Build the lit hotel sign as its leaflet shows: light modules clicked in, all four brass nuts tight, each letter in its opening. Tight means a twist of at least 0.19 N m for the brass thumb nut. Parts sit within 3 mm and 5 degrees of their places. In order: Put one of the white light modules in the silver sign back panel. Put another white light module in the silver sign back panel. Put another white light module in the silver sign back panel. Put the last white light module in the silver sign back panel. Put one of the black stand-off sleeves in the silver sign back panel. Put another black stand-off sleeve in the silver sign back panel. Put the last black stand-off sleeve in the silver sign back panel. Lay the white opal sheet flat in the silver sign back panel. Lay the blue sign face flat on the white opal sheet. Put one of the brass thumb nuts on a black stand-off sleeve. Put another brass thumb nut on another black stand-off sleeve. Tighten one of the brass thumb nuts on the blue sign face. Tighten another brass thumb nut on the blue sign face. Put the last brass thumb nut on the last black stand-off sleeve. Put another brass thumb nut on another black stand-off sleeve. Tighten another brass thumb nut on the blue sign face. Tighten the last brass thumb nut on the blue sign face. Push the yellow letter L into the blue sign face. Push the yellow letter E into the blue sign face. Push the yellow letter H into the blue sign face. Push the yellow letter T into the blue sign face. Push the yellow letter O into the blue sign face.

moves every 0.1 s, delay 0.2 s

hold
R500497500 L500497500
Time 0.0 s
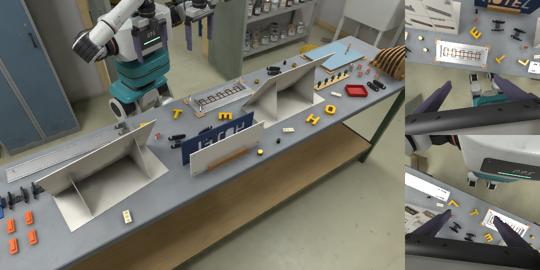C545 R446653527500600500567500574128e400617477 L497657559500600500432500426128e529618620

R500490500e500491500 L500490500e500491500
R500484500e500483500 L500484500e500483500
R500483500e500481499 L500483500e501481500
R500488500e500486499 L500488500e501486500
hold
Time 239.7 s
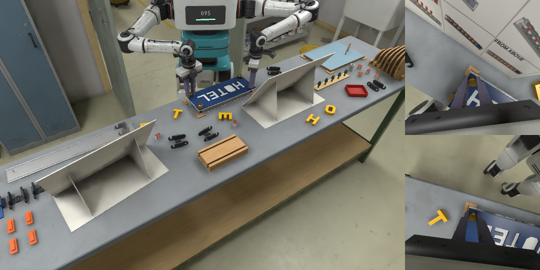C545 R484721544500600500584500554024e411655563 L566721564500600500461500408024e631634598

R500500501500559500500 L500500501500559500500
R500500501500559500500 L500500501500560500500
R501500501500560500500e501504500 L500500501500560500500e498498499
R501500501500560500500 L500500501500560500500
R501500501500560500500 L500501501500560500500
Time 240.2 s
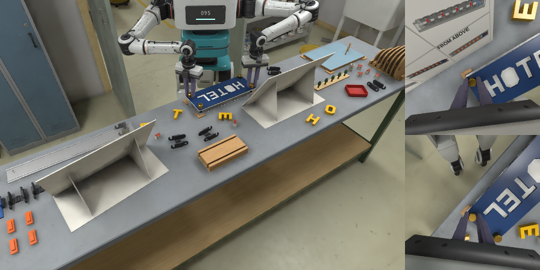C545 R483721544500600500585500448024e411658563 L566721564500600500400500495024e631635598

R501500501500558500500 L500501501500558500500e499499499
R501500501500539500500 L500500501500539500500
R501500501500516500500 L500500501500516500500
hold
hold
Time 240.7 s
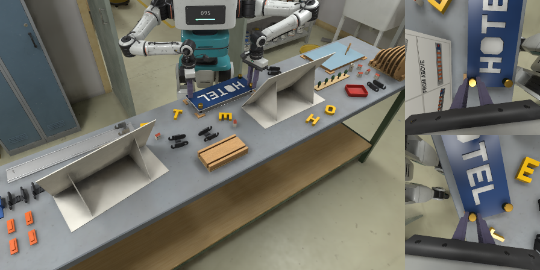C545 R483721544500600500511500401024e411661564 L566721564500600500435500576024e631634598

R501500501500499499514 L500500501500500500515
R501500501500499499509 L500500501500500500509
hold
hold
hold
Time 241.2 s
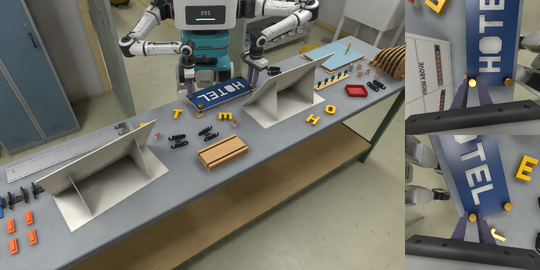C545 R483721544500600500510500400037e411661564 L566721564500600500437500577027e631634598

L500500499
R500500499500498500500 L500500499500498500500
R500500500500480500500 L500500500500479500500
R500500500500457500500e500492498 L500500500500456500500
R500500500500444501500 L500500500500444500500e500499500
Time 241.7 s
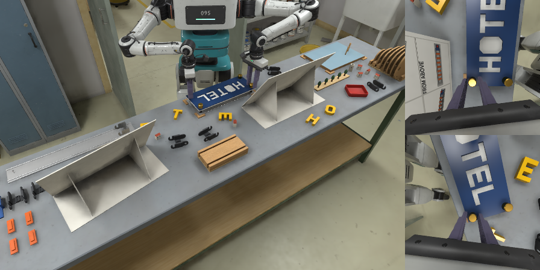C545 R484721544500600500515500401033e411661564 L566721564500600500433500574033e631634598

R500500500500440500500 L500500500500441500500
R500500500500440500500 L500500500500440500500
R500500500500441500500 L500500500500440500500e500500500
R500500500500440500500 L500500499500440500500
R500500500500440500500 L500500500500440500500
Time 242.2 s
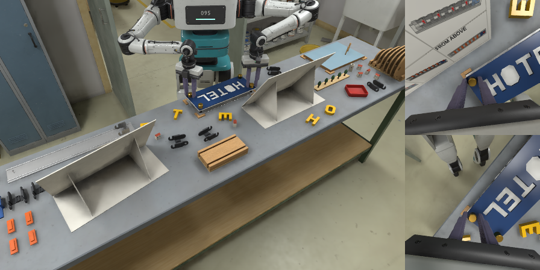C545 R483721544500600500593500464033e411658563 L566721565500600500403500477033e631634598

R500500500500440500500e500493499 L500500500500440500500e500500500
R500500500500440500500 L500500500500440500500
R499500500500441500500 L500500500500441500500
R500500500500441500500 L500500500500441500500e500498500
R500500500500440500500 L500500500500440500500
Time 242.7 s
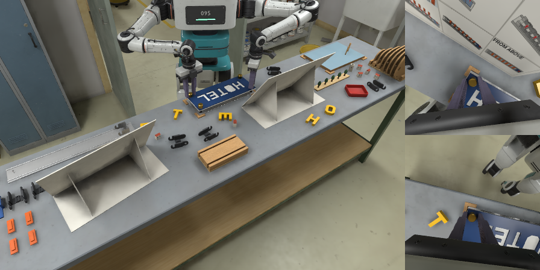C545 R484721544500600500572500569033e411655563 L566721564500600500479500402033e630634598

R500500500500440500500 L500500500500440500500
R500500500500441500500e501495499 L500500500500440500500
R500500500500441500500 L500500500499440500500
R500499499499440500500 L500500500499440500500e499499500
R500500500499440500500 L500500500500441500500
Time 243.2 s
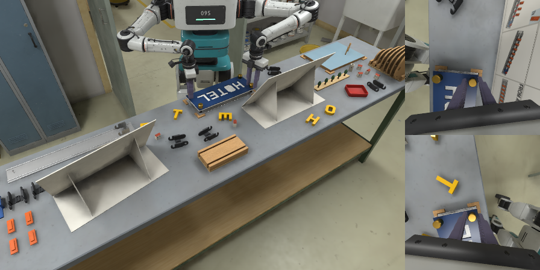C545 R483721544500600501470499595033e411653563 L566721564500600500579500438033e630635598

R500500500500440500500e501494499 L500500500500441500500
R500500500500440500500 L500500500500440500500
R500500500500440500500 L500500500500440500500e500499500
R500500500500442500480 L500500500500442500480
R500500500500461500500 L500500500500461500500
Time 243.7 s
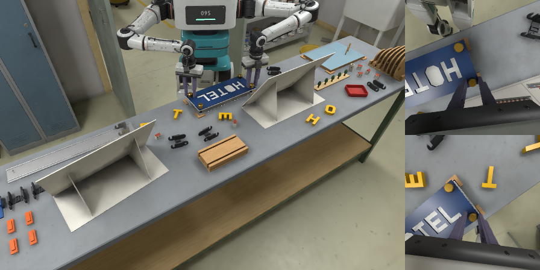C545 R484721544500600500401500514033e411651562 L566721564500600500590500544033e631635598

R500500500500484500500 L500501500500484500500
L500500500
hold
hold
R501500500500502499500 L500500500500502500500
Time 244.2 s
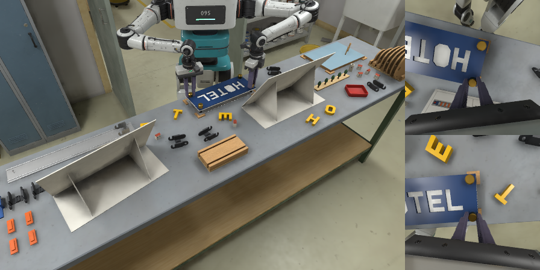C545 R483721544499600500406499467024e411650562 L566721564500600500560500580024e631635598

R501500500500521499500 L500500500500520500500
R501500500500544500500 L500500500500544500500e500497500
R500500500500556500500e500501500 L500500500500557500500
R500500500500559500500 L500500500500559500500
R500500500500560500500 L500500500500559500500
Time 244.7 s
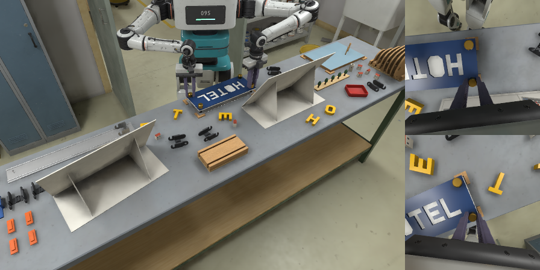C545 R483721544500600500400500510024e411651562 L566721564500600500588500547024e631635598

R500500500500560500500 L500500500500560500500
R500500500500560500500e499502500 L500500500500560500500e501498500
R500500500500560500500 L500500500500560500500
R500500500500560500500 L500500500500560500500
R500500500500560500500 L500500500500560500500e500498500
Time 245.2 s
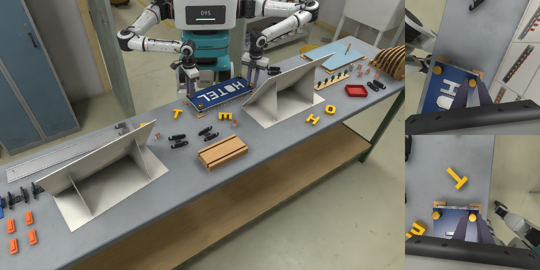C545 R484721544500600500466500594024e411653562 L566721564500600500581500441024e631635598

R500500501500560500500 L500500500500560500500
R500500501500559500500e498502501 L500500500500559500500
R500500501500559500500 L500500500500559500500
R500500501500560500500 L500500500500560500500e500498500
R500500501500560500500 L500500500500560500500
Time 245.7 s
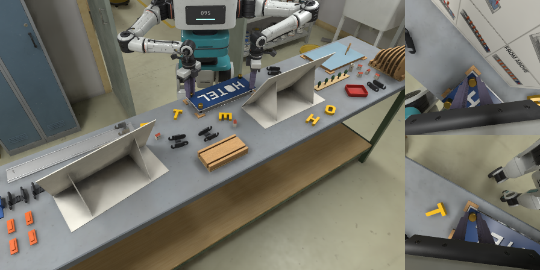C545 R484721544500600500570500572024e411655563 L566721564500600500483500402024e630634598

R500500501500560500500 L500500501500560500500
R500500501500559500500e501503500 L500500501500560500500e500499500
R500500501500559500500 L500500501500560500500
R500500501500560500500 L500500501500560500500
R501500501500560500500 L500500501500560500500e499497500
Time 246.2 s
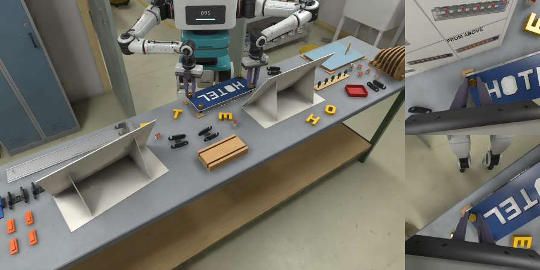C545 R483721544500600500595500468024e411658563 L566721564500600500404500474024e630634598

R501500501500560500500e501504500 L500500501500559500500
R501500501500558500500 L500500501500558500500
R501500501500539500500 L500500501500540500500
R501500501500516499500 L500500501500516500500
hold
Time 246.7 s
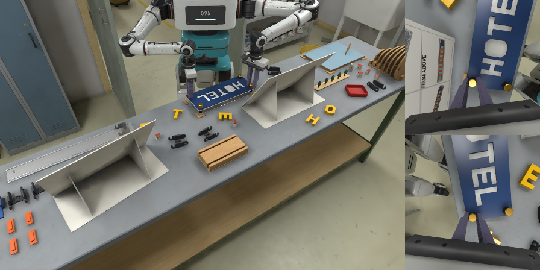C545 R483721544499600500517500401024e411660563 L566721564500600500431500572024e630633598

hold
R501500501500499500515 L500500501500500500515
R501500501500499500509 L500500501500500500509
hold
hold
R500500500500498500500 L500500499500498500500
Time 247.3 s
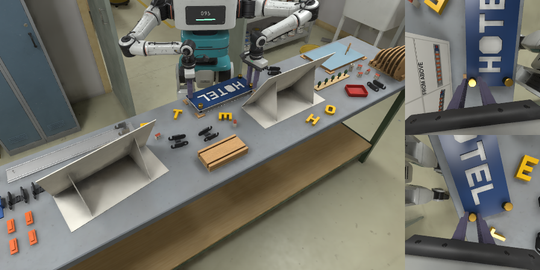C545 R483721544500600500510500400025e411661564 L566721565500600500436500577038e630634598

R500500499500480500500 L500500499500479500500
R500500499500456500500 L500500500500456500500
R500500500500443500500e499492499 L500500500500444500500e500499500
R500500500500441500500 L500500500500441500500
R500500500500441500500 L500500500500440500500
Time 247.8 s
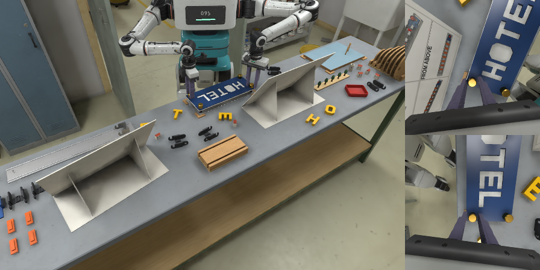C545 R484721544500600500551500414033e411660563 L566721565500600500410500543033e631634598

R500500500501441500500 L500500500500440500500e499500499
R500500500500440500500 L500500500500440500500
R500500500500440500500 L500500500500441500500
R499500500500440500500e500492499 L501500500500441500500e499500500
R500500500500441500500 L501499499500440500500
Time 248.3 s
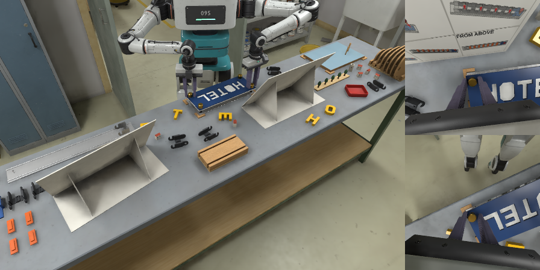C545 R484721544500600500600500508033e411657563 L566721565500600500422500437033e630634598

R500500500500441500500 L500500500500440500500
R500500500500440500500 L500500500500440500500e500500500
R500500500500440500500 L500500500499441500500
R499500500500441500500 L499500500499441500500
R500500500500441500500e500494499 L500500500500440500500e500500500
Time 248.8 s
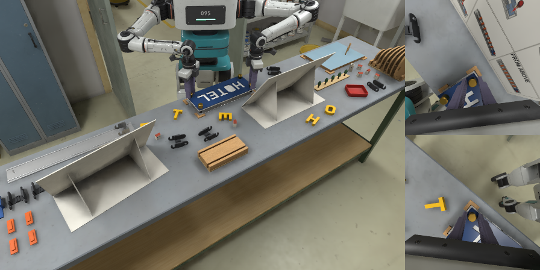C545 R484721544500600500536500593033e411655563 L566721564500600500523500403033e630634598

R500500500500440500500 L500500500500440500500
R500500499499440500500 L500500500500441500500
R500500500500441500500 L500500500500441500500e500500500
R500500500500441500500 L500500500500440500500
R500500500500440500500 L500500500499440500500
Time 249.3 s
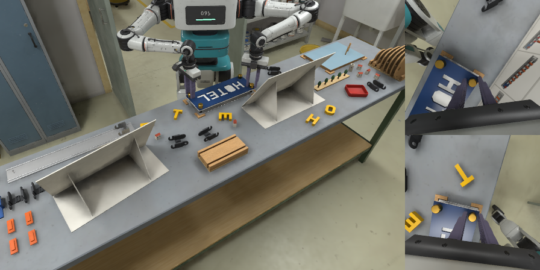C545 R483721544500600500432500573033e411653562 L566721564500600500597500478033e631635598

R500500500500440500500e499494500 L500501500500440500500e501499501
R500499500500440499500 L500500500500440500500
R500500500500440499500 L500499500500441500500
R500500500500442500479 L500500501500442500479e499500500
R500500500500461500500 L500500500500460500500
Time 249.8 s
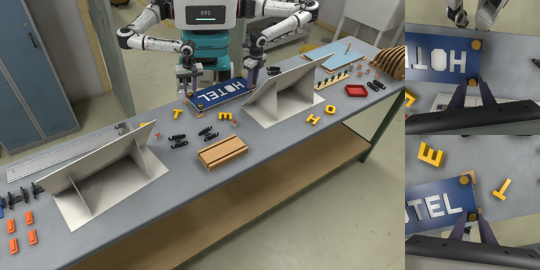C545 R483721544500600500405500470033e411650562 L566721564500600500562500578033e631635598

R500500500500484500500
L500500500
L500500500500500500500
hold
R501500500500502500500 L500500500500502500500
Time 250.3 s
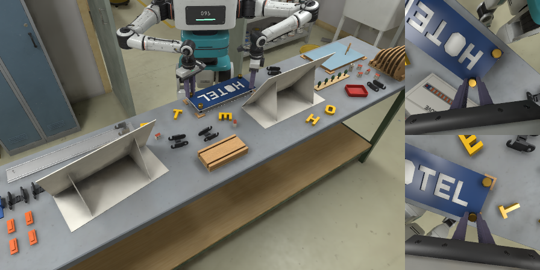C545 R483721544500600500429500430024e411650562 L566721564500600500521500598024e631635598

R501500500500521500500 L500500500500520500500
R501500500500544500500e500500500 L500500500500543500500
R500500500500556500500 L500500500500556500500
R500500500500559500500 L500500500500559500500
R500500500500559500500e500502500 L500500500500559500500e499498499
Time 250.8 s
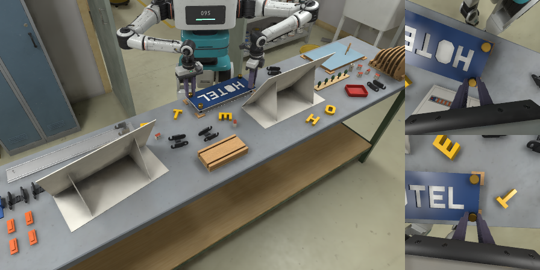C545 R483721544500600500406500466024e411650562 L566721564500600500559500581024e631635598

R500500500500559500500 L500500500500559500500
R500500500500559500500 L500500500500559500500
R500500500500559500500 L500500500500559500500e500499500
R500500500500559500500e500501500 L500501500500559500500
R500500500500560500500 L500501500500559500500
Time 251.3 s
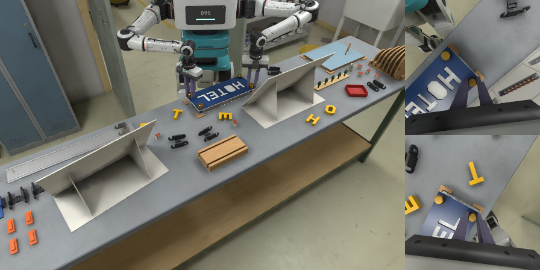C545 R484721544500600500428500569024e411652562 L566721564500600500599500483024e631635598

R500500500500560500500 L500501500500560500500
R500500501500559500500 L500501500500560500500e499499499
R500500501500559500500 L500501500500559500500
R500500501500559500500 L500501500500559500500
R500500501500559500500e500502500 L500501500500559500500e501499500
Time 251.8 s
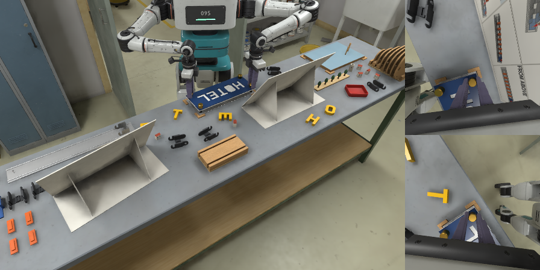C545 R484721544500600500531500595024e411654563 L566721564500600500528500404024e630634598

R500500501500559500500 L500501500500559500500
R500500501500559500500 L500501500500559500500
R500500501500559500500 L500501500500559500500e500499500
R500500501500559500500 L500501500500560500500
R500500501501558500500e501502500 L500500500500559500500
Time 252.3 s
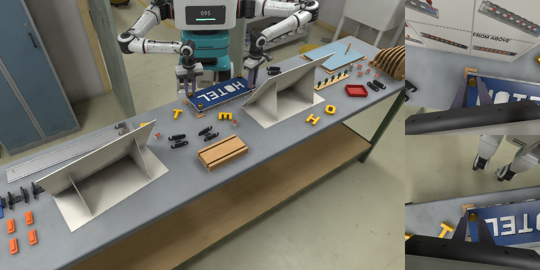C545 R483721544500600500599500515024e411657563 L566721564500600500427500432024e630635598

R500500499500541500500 L500500500500541500500
R500500499500518500500 L500500500500517500500
hold
hold
R500500500500517500500 L500500500500518500500
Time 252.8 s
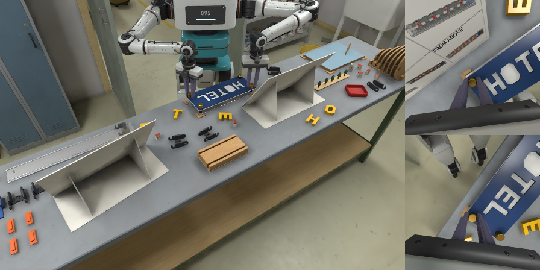C545 R483721544500600500586500449024e411658563 L566721564500600500400500494024e631634598

R500500500500532500500 L500500500500532500500e500497500
R500500500500524500500 L500500500500524500500
hold
hold
hold
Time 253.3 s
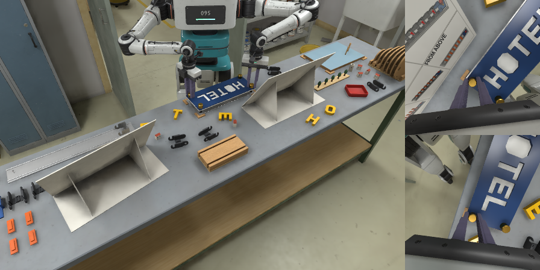C545 R484721544500600500567500426024e411659563 L566721564500600500403500524024e630634598

R500500500500518500500
R500500500500532500500
R500500500500524500500
hold
hold
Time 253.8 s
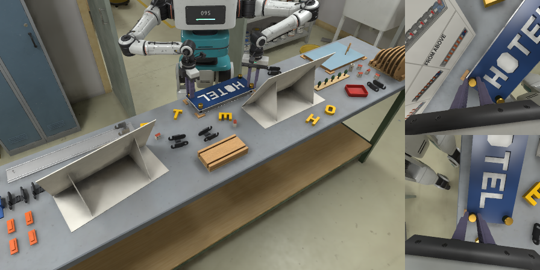C545 R484721544500600500544500410025e411660563 L566721564500600500403500524024e630634598

hold
R500500500500517500500
R500500500500531500500
R500501500500524500500
hold
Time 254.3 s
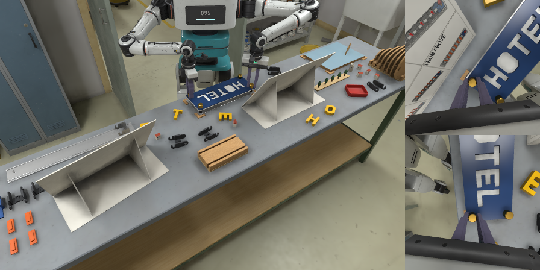C545 R484721544500600500526500403025e411660564 L566721564500600500403500524024e630634598

hold
hold
hold
hold
R500500500
hold
hold
hold
R500500500500500500515
R500500500500500500514
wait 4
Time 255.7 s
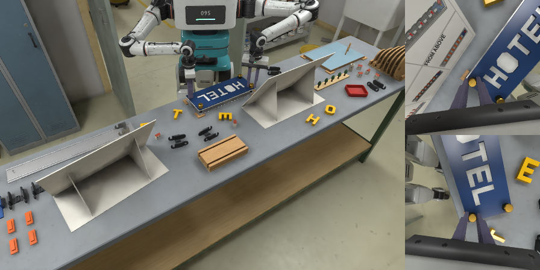C545 R484721544500600500512500401024e411661564 L566721564500600500403500525024e630634598

hold
hold
R500500500500487500500
R500500500500463500500
R500500500500446500500
R500500500500441500500
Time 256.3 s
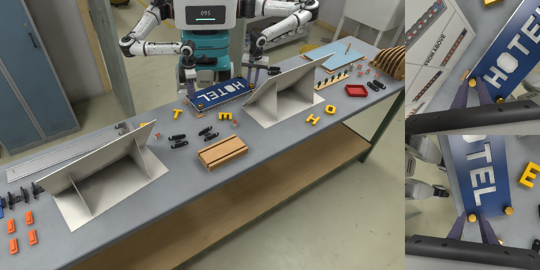C545 R484721544500600500527500404038e411661564 L566721564500600500403500525024e630634598

R500500500500440500500
R500500500500440500500
R500500500500441500500
R500500500500441500500
R500500500500440500500
